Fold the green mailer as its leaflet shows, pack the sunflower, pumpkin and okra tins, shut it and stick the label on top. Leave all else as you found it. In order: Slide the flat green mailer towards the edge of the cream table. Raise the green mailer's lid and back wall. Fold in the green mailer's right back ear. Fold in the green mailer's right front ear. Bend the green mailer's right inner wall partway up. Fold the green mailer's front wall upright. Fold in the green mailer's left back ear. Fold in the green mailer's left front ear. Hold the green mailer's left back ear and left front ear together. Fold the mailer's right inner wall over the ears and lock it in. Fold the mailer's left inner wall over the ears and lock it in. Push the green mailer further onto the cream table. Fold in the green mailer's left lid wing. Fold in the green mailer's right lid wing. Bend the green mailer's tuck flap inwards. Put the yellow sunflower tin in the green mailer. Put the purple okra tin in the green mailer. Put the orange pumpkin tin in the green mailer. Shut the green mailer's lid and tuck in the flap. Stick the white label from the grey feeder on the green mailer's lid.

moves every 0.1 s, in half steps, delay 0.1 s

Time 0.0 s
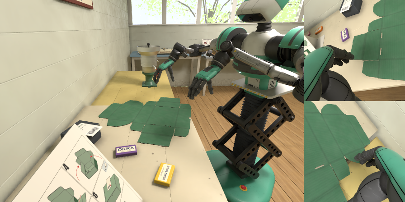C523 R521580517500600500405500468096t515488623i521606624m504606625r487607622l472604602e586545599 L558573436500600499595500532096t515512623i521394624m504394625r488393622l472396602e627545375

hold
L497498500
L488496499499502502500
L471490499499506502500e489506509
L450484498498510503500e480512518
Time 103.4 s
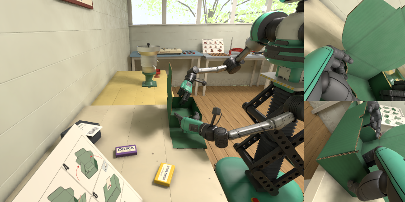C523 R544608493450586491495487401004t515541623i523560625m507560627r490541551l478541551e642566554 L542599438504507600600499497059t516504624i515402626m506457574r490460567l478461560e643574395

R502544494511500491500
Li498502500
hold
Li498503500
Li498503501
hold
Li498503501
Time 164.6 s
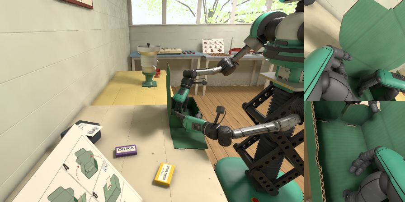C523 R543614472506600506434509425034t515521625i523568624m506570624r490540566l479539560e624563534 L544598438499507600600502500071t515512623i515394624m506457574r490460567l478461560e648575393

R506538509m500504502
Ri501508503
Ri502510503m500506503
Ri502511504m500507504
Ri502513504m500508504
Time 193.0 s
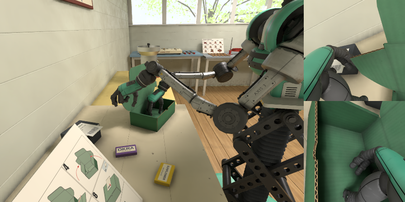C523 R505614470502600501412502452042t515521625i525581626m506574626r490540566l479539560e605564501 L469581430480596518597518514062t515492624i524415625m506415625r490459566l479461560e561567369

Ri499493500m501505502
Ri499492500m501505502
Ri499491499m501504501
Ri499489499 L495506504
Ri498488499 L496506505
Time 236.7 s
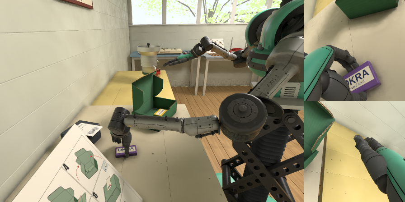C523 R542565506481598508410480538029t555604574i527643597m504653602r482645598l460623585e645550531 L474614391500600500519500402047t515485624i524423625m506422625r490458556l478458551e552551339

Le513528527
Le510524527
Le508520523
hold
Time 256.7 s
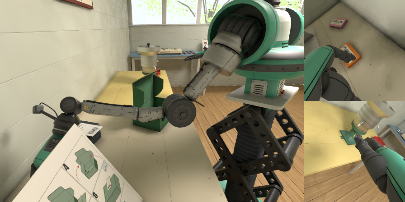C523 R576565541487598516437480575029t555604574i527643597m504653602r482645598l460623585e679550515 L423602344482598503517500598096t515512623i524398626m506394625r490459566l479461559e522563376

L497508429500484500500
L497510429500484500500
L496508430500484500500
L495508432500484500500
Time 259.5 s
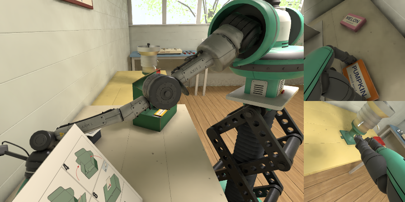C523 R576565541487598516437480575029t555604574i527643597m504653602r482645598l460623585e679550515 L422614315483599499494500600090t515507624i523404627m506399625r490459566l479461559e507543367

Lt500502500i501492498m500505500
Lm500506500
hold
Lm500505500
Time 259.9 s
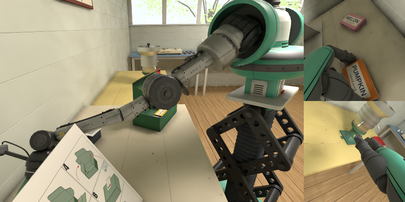C523 R576565541487598516437480575029t555604574i527643597m504653602r482645598l460623585e679550515 L422614315483599499494500600091t515507624i524397625m506405625r490459566l479461559e507543367

Lm500505501
Lm500505500
Lm500505500
Lm500505500
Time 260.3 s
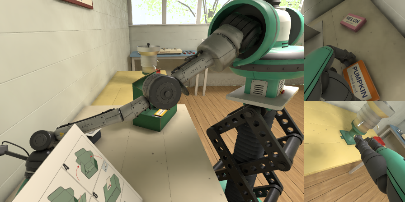C523 R576565541487598516437480575029t555604574i527643597m504653602r482645598l460623585e679550515 L422614315483599499494500600090t515508624i524396625m506409625r490459566l479461559e507543367

Lt500493501i499502500m500501500
Lt500486503i499505502m500504500r500500498l500500498
Lt500480503i499508502m500508500r500500497
Lm500510499l501500497
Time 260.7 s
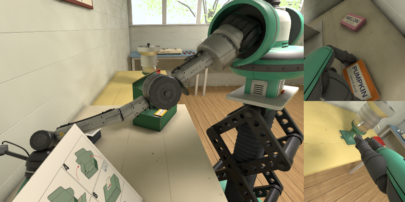C523 R576565541487598516437480575029t555604574i527643597m504653602r482645598l460623585e679550515 L422614315483599499494500600085t516505625i523401626m506409625r490459565l479461558e507543367

Lm500512499r500500497
Lt499486501i500502500r500500497l501500498
L500500500l500500498
L500498500m500513499r500500497l500500498
hold
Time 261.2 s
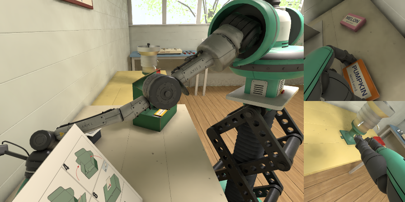C523 R576565541487598516437480575029t555604574i527643597m504653602r482645598l460623585e679550515 L422614315483599499494500600081t516503625i523405627m506408625r490460561l479460555e507543367

Lr500499497l500499498
hold
L500496500
Lt498486502r499499498l500499498
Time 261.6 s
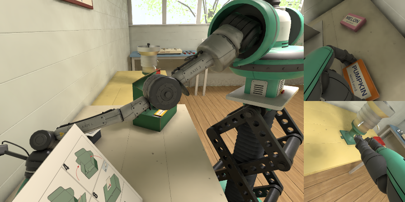C523 R576565541487598516437480575029t555604574i527643597m504653602r482645598l460623585e679550515 L422614315483599499494500600081t516503625i523406627m506408625r490459558l479460553e507544367

hold
L500500500
Lr500498499
hold
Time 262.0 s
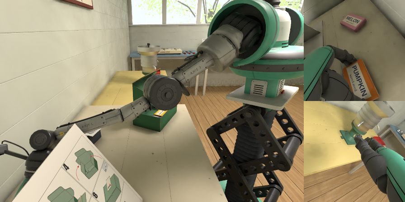C523 R576565541487598516437480575029t555604574i527643597m504653602r482645598l460623585e679550515 L422613315483599499494500600081t515503625i523406627m506408625r490458556l478459551e507544367

hold
hold
L501498498
L501496498
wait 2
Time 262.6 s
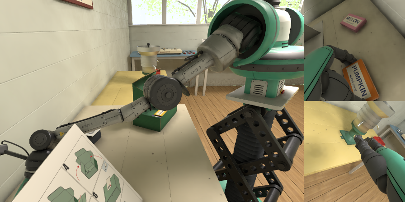C523 R576565541487598516437480575029t555604574i527643597m504653602r482645598l460623585e679550515 L422613315483599499494500600081t515503625i523406627m506408625r490457556l478459551e507544367

hold
L500474503
L500448510500502500500
L500448537500510500500
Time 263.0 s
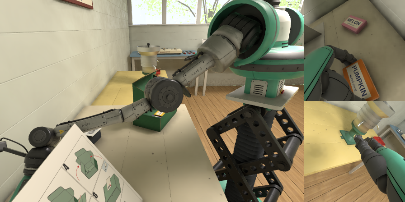C523 R576565540487598516437480575029t555604574i527643597m504653602r482645598l460623585e679550515 L422609315483599499494500600081t515503625i523406627m506408625r490457556l478459551e508545367

L502464568500516500500
L502478593500520500500
L501482604500524500500t500486502i500501501
L506486601500528500500
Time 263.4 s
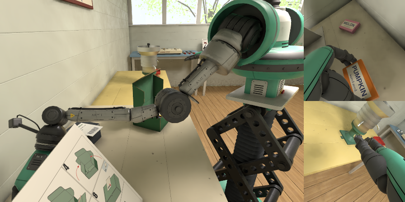C523 R576565541487598516437480575029t555604574i527643597m504653602r482645598l460623585e679550515 L422602331483599501506500600081t515503625i523405627m506408625r490457556l478459551e516556371

L514488589501530498500
L524488572500534497500
L531486557500536497500
L536486546500538497500
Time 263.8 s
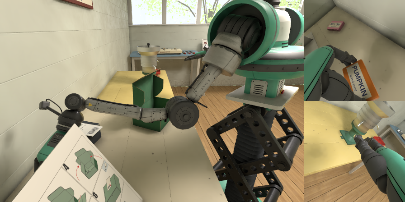C523 R576565541487598516437480575029t555604574i527643597m504653602r482645598l460623585e679550515 L426600348485599504529501596081t515503625i523405627m506408625r490457556l478459551e524565376

L540486541498538496500
L542488538498538496500
L540488537498540496500
L540488537499540494500
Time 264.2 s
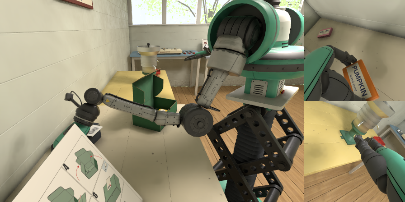C523 R576565541487598516437480575029t555604574i527643597m504653602r482645598l460623585e679550515 L435597357488599506554501584081t515503625i523405627m506408625r490457556l478459551e535571374

L540488537499540494500
L542488538498538496500
L539488535500536497500
L524490522500524497500t500487501
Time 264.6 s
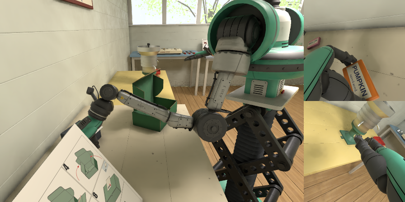C523 R576565541487598516437480575029t555604574i527643597m504653602r482645598l460623585e679550515 L444594365493600507576501565081t515503625i523405627m506408625r490457556l478459551e545574371

L509496509
hold
hold
hold
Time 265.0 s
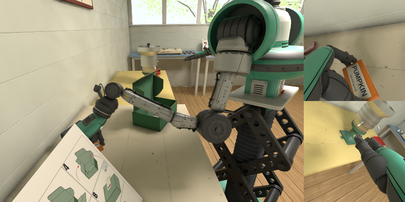C523 R576565541487598516437480575029t555604574i527643597m504653602r482645598l460623585e679550515 L446594368495600507580500560081t516503625i523405628m506408625r490457556l478459551e548574369

hold
L499500502
L496500505 B499500502
L493500513500502500500 B499500504
L493498520 B498500507
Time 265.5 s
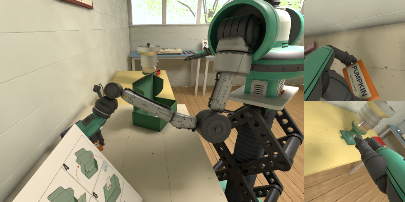C523 R575565540487598516437480575029t555604574i527643597m504653602r482645598l460623585e679550515 L445594367495600507580500560081t516503625i523405628m506408625r490457556l478459551e548574369

L491498526502504501500e490500500 B497501509
L488498531502504501500 B496501511
L487500535500506500500 B496501512
L484498543500506500500 B495500514
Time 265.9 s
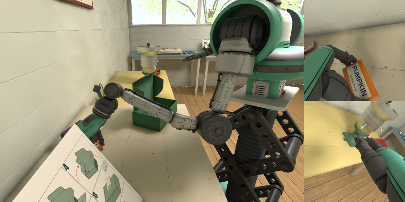C523 R573565538487598515435480573029t555604574i527643597m504653602r482645598l460623585e677550516 L445594368495600507580500560081t516503625i523405628m506408625r490457556l478459551e548574367

L482498549500506500500 B495501516
L481498553500508500500 B494501518
L479498556500508500500 B494501519
L478502558500508500500 B493500521
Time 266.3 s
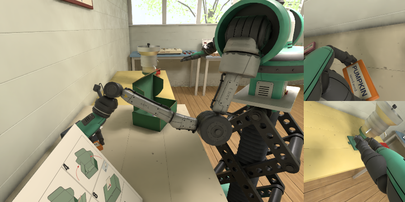C523 R569565534486598515432480570029t555604574i527643597m504653602r482645598l460623585e674550517 L445594368495600507580500560081t516503625i523405628m506408625r490457556l478459551e547574366

L477498562502508501500 B493501522
L476498567502510501500 B493501523
L474498570500510500500 B493501523
L474500570500510500500 B492501524
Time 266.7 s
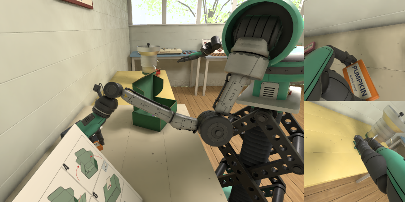C523 R563565529485598514427480565029t555604574i527643597m504653602r482645598l460623585e669550518 L445594368495600507580500560081t516503625i523405628m506408625r490457556l478459551e547573364

L476498571500510500500 B492501524
L476500571502510501500 B492501525
L476500571502510501500e474490523 B492501525
L474498570500510500500 B492501524
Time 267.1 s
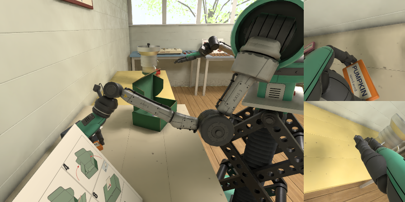C523 R558565522484598513423480560029t555604574i527643597m504653602r482645598l460623585e664550520 L445594368495600507580500560081t516503625i523405628m506408625r490457556l478459551e547572363

L475498568500510500500 B492501523
L475498568500510500500 B492501523
L478498565502510501500t498487501 B493501523
L478498561502508501500 B493501521
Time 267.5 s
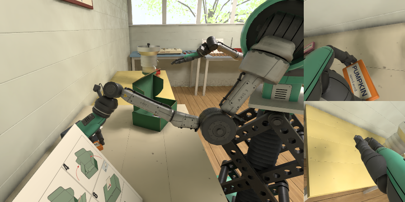C523 R553565515483598511419480554029t555604574i527643597m504653602r482645598l460623585e659550520 L445594368495600507580500559081t516503625i523405628m506408625r490457556l478459551e548569361

L478500558500508500500 B494501520
L480500555500508500500 B494501519
L482498549500506500500 B494501517
L484498543500506500500 B495501515
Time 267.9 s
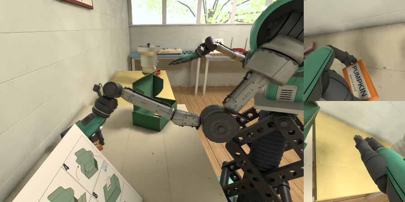C523 R549565510483598510416480550029t555604574i527643597m504653602r482645598l460623585e655550521 L445594368495600507580500559081t514503625i523405628m506408625r490457556l478459551e548567361

L486498539502506501500 B496501513
L488500533502504501500t500487501i500502500 B496500512
L489500529500504500500 B497500510
L493498520 B498500508
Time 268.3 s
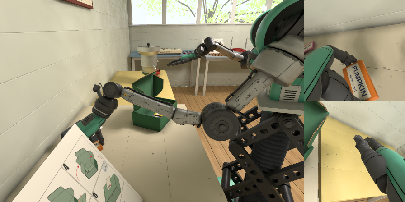C523 R547565506482598510414480546029t555604574i527643597m504653602r482645598l460623585e652550521 L445594368495600508580500560081t515503625i523406628m506408625r490457556l478459551e549565361

L495498514499502502500t501485501m499514499 B498501505
L497502508
hold
L500498500
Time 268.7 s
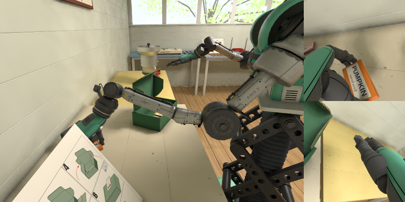C523 R546565504482598510413480545029t555604574i527643597m504653602r482645598l460623585e651550521 L445594368494600507580500560080t516503624i523406627m506408625r490457556l478459551e549564361

hold
hold
hold
hold
L531496522498516499500t498485501i500502500m501514499
